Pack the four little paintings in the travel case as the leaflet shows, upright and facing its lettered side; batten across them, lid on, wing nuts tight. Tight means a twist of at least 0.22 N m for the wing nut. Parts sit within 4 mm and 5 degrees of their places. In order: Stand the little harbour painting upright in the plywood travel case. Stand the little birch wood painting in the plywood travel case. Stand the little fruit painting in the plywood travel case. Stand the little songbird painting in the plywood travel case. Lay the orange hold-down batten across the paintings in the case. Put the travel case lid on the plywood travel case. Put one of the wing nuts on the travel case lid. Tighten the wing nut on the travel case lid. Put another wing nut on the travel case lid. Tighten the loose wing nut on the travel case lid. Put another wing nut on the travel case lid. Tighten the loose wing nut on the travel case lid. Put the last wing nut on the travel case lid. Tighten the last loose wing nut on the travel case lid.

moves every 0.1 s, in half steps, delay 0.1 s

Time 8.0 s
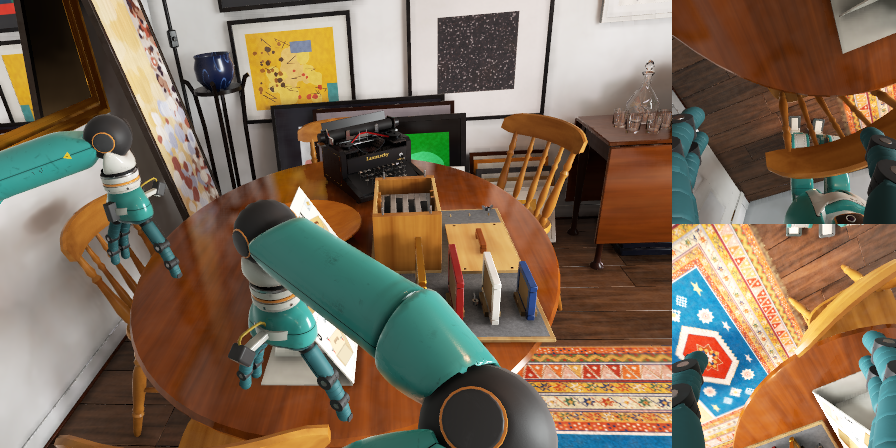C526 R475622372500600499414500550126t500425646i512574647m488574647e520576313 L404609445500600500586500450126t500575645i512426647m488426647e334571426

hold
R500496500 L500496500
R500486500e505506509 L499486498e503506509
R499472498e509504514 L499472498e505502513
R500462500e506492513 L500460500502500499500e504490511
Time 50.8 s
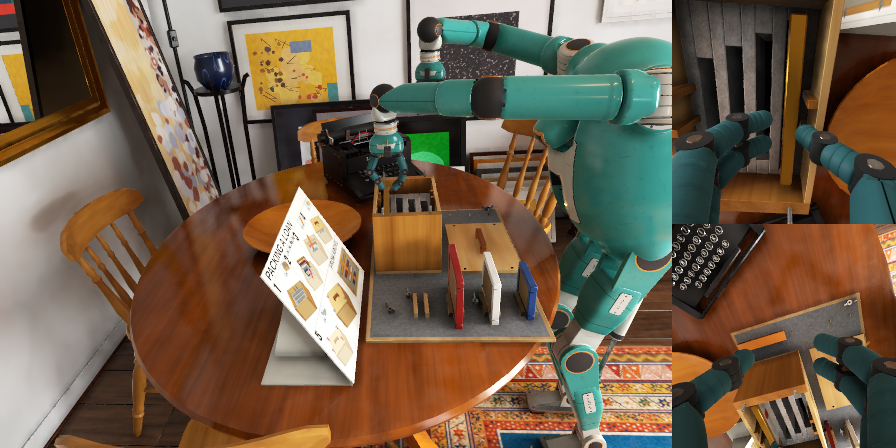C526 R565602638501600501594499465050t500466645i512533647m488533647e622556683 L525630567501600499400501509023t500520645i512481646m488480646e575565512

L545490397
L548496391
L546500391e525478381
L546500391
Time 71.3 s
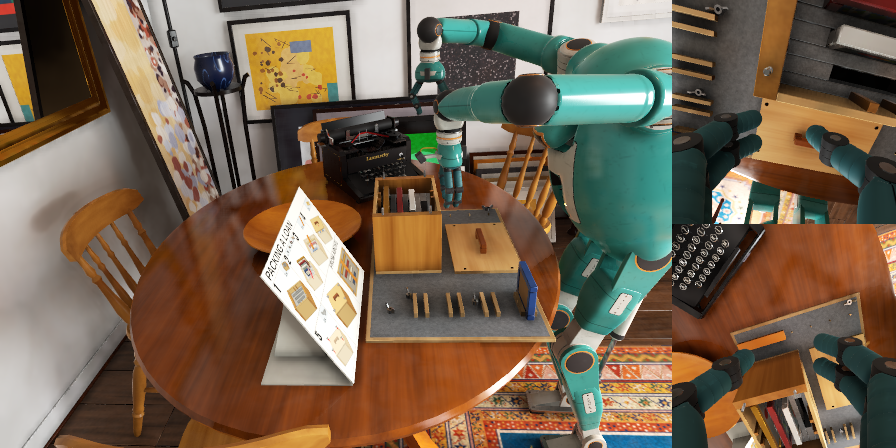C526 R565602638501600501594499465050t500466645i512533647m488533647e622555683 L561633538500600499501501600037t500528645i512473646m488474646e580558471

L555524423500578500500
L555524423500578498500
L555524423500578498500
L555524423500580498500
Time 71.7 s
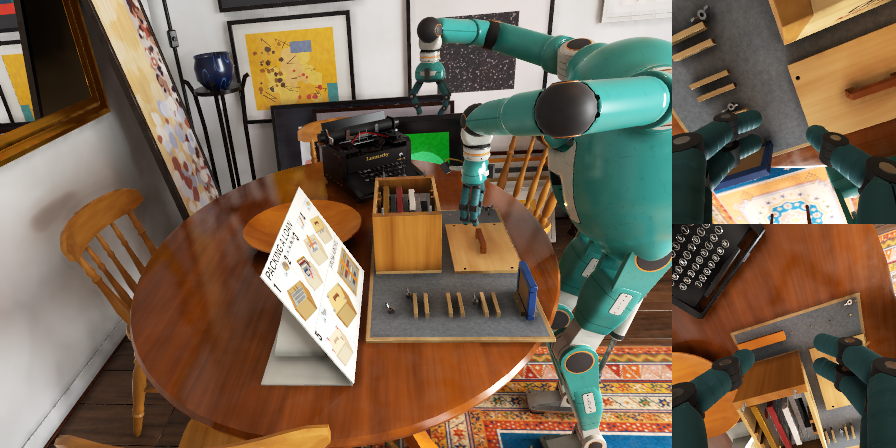C526 R565602638501600501594499465050t500466645i512533647m488533647e622555683 L573638521499600499555501583037t500528645i512473646m488474646e589558454

L557526420500580498500
L560528416502574500500e572492429
L566532409500572500500
L559530418500572498500
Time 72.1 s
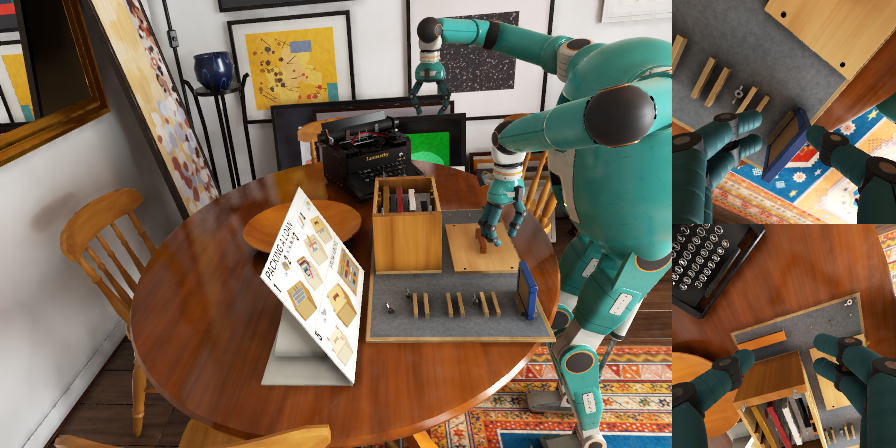C526 R565602638501600501594499465050t500466645i512533647m488533647e622555683 L586644504499600500592501540037t500528645i512473646m488474646e602558438

L548528435500570498500
L534524459500556500500
L520520478500538500500
L507510491500518498500
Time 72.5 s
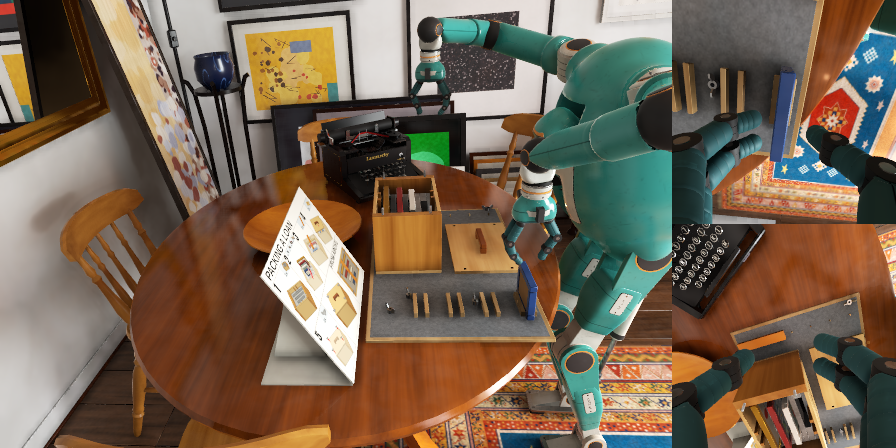C526 R565602638501600501594499465050t500466645i512533647m488533647e622555684 L595650491500600500600500495037t500528645i512473646m488474646e617558428

L502504498
hold
hold
hold
L494520497498502502500t500493500i500508500m500508500
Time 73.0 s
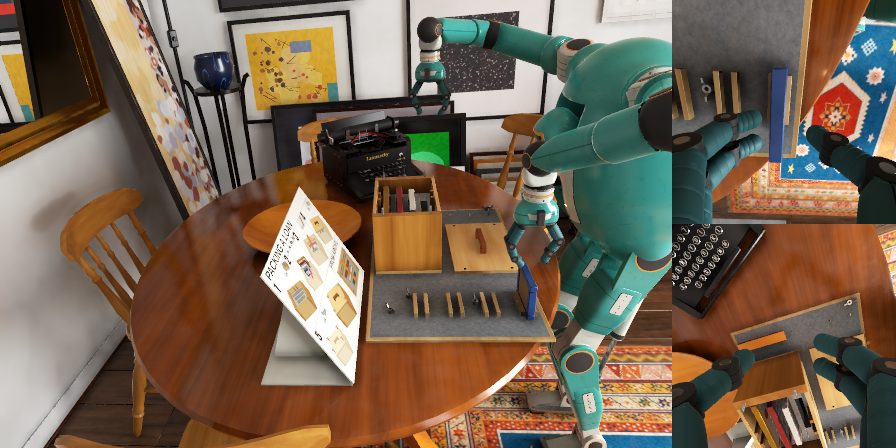C526 R565602638501600501594499465050t500466645i512533647m488533647e622555684 L596651491501600500600499491037t500528645i512473646m488474646e617558428

L489540493t500490500i500512500m500511500
L493546495t500489500i500512500m500511500
L498538498t500490501i500510500m500510500
L500524500t500496499i500504499m500504499
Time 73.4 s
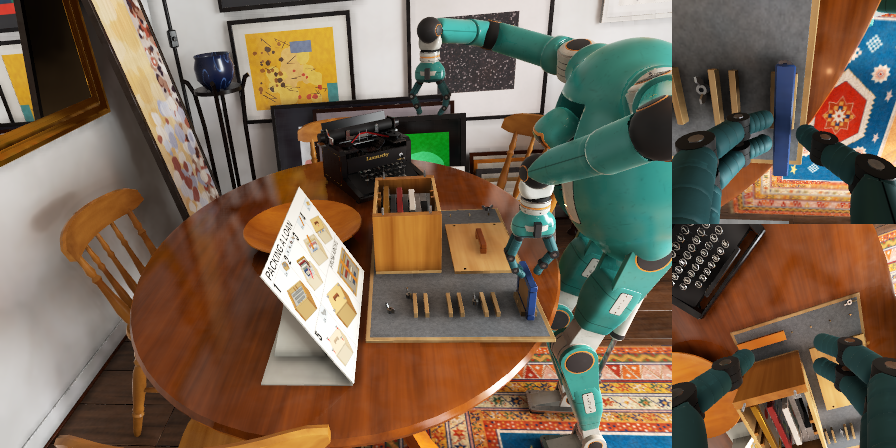C526 R565602638501600501594499465050t500466645i512533647m488533647e622555684 L594658490500600499599500490017t500518645i512484647m488484646e615562429

Lt500488495i500509496m500509496
Lt500481490i500515493m500515494
Lt500480490i500516493m500515494
Lt500480490i500516493m500516494
Lt500480490
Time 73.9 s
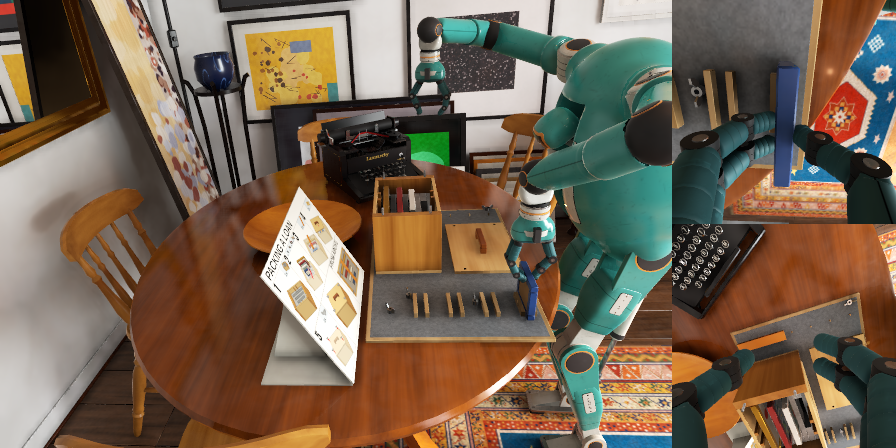C526 R565602638501600501594499465050t500466645i512533647m488533647e622555684 L594660490499600499599500490010t500514644i512487646m488487646e614563429

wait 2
L496468500
L488434501e518458496
L474406504e522446496
L463394510e516450501
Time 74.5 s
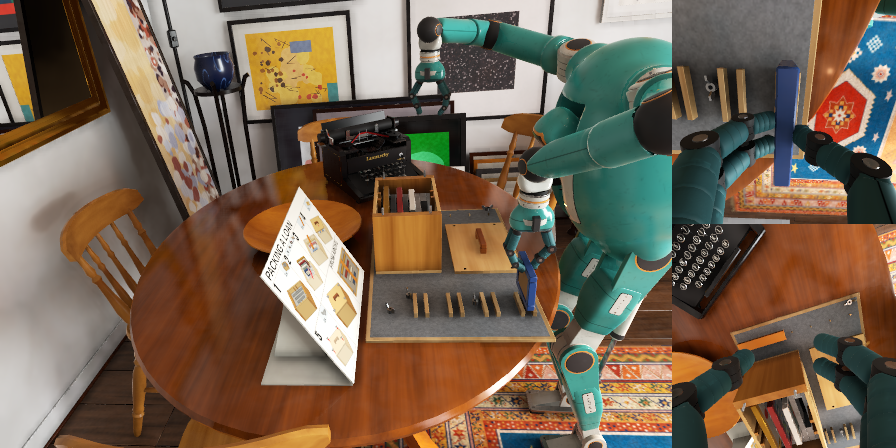C526 R565601638501600501594499465050t500466645i512533647m488533647e622555683 L592651490499600500599501490010t500514644i512487646m488487646e616559428

L454396526500500500500e495462511
L446404549500500502500e465470529
L445424573
L444444592
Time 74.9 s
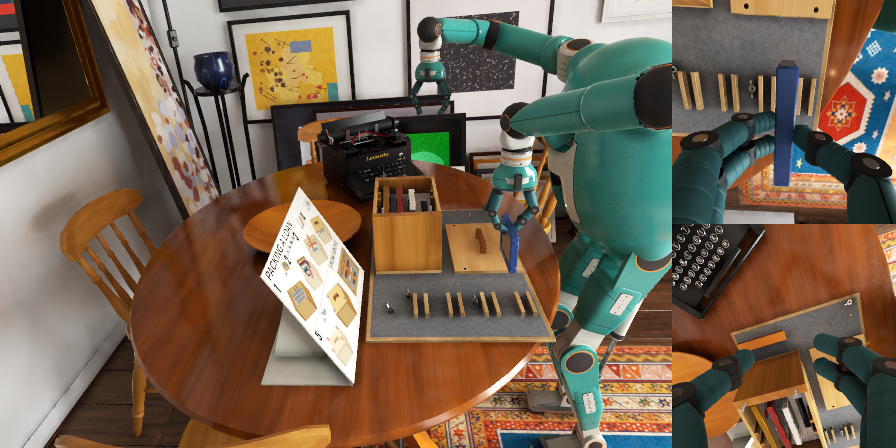C526 R565602638501600501594499465050t500466645i512533647m488533647e622555683 L582629498498600500599502490010t500514644i512487646m488487646e615550431

L445458604500500502500
L448466609
L450470609e423490598
L448472609e433488601
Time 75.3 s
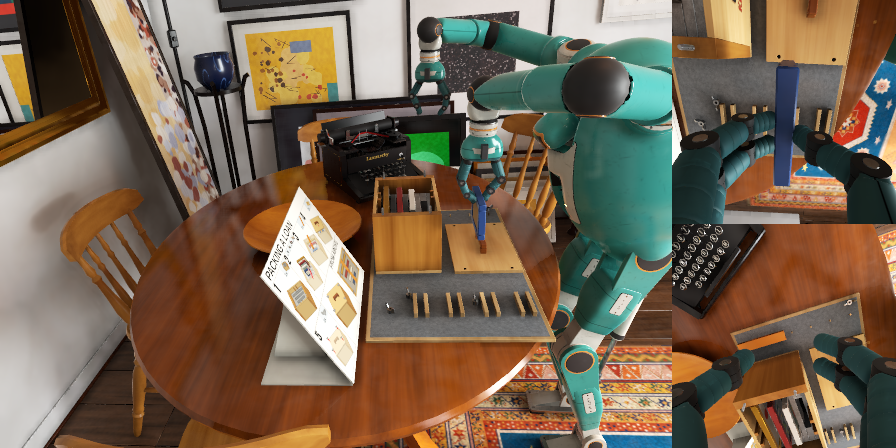C526 R565602638501600501594499465050t500466645i512533647m488533647e622555684 L571621520498600500599502490010t500514644i512487646m488487646e596549447

L448472607500500502500e443490602
L450474607e451496603
L448474607500500504500e462498606
L450478609e468500607
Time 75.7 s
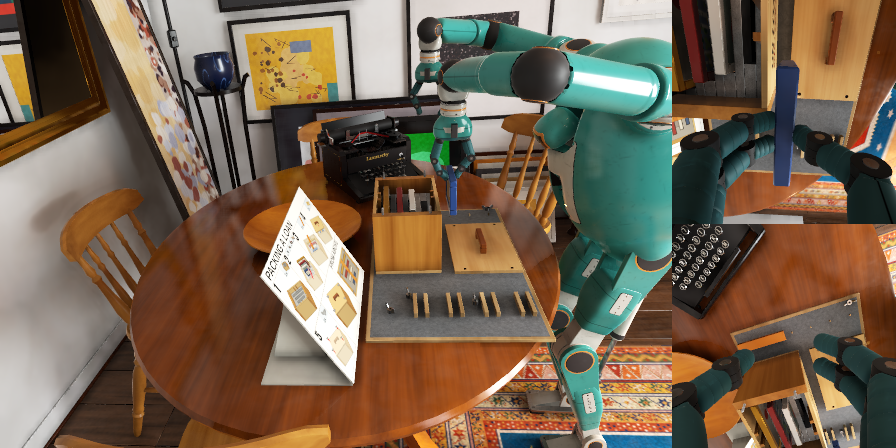C526 R565602638501600501594499465050t500466645i512533647m488533647e622555683 L560615543498600499599502490010t500514644i512487646m488487646e583547469

L455498599e475508601
L462520584
L469532559
L481548534
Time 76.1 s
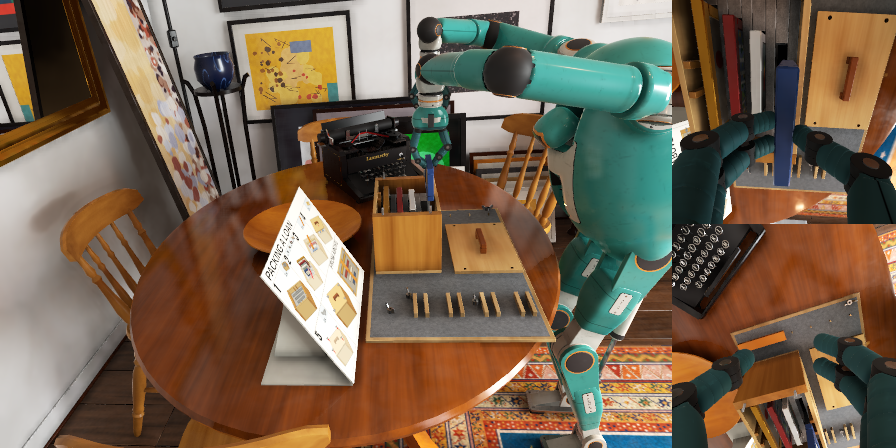C526 R565602638501600501594499465050t500466645i512533647m488533647e622555683 L550615563497600499599503490010t500514644i512487646m488487646e577549491

L492554517
L497548506
L500528502
L500510500
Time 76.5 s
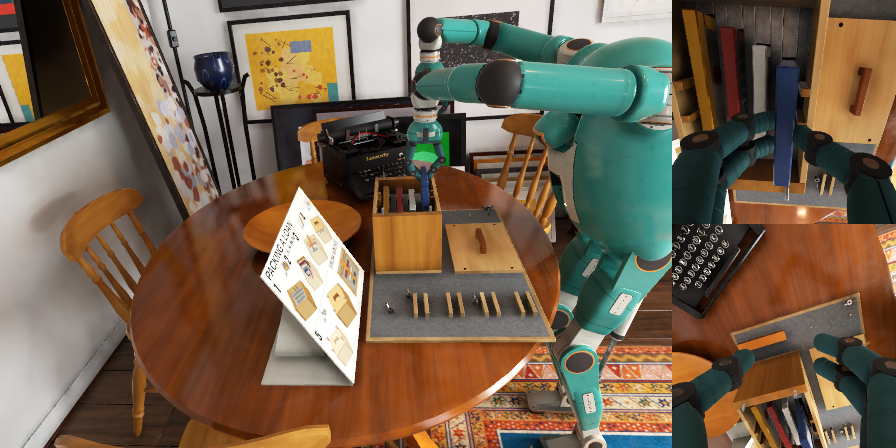C526 R565602638501600501594499465050t500466645i512533647m488533647e622555683 L548625566497600499599503490010t500514644i512487646m488487646e575555497

hold
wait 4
L500500500
L500504500
L500506502498500500500
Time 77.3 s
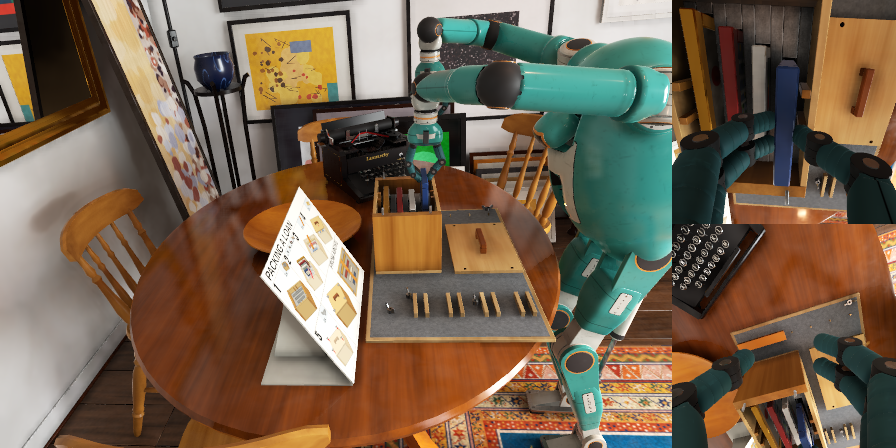C526 R565602638501600501594499465050t500466645i512533647m488533647e622555683 L548626567497600500599503490010t500514644i512487646m488487646e575556497

L500506502498500498500
L500506502i500516494m500516493
L500510500
L500510500
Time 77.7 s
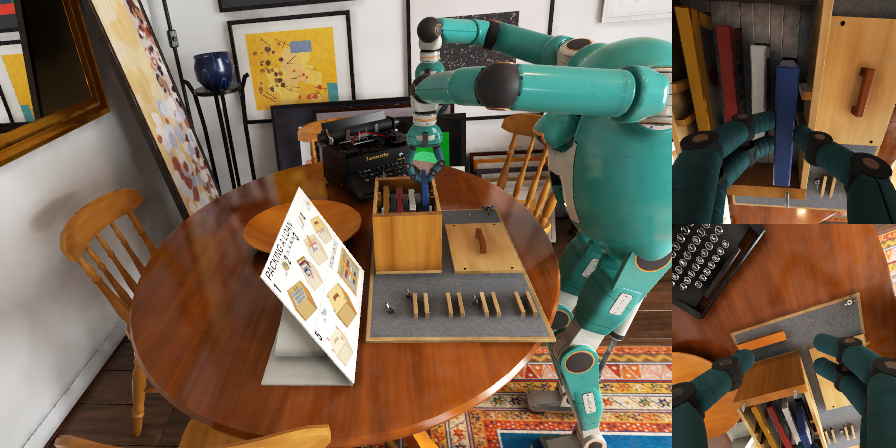C526 R565602638501600501594499465050t500466645i512533647m488533647e622555683 L548627567497600499599502490010t500514644i512487646m488487646e575557498

L500510500
L500510500
L500510500
L500506500
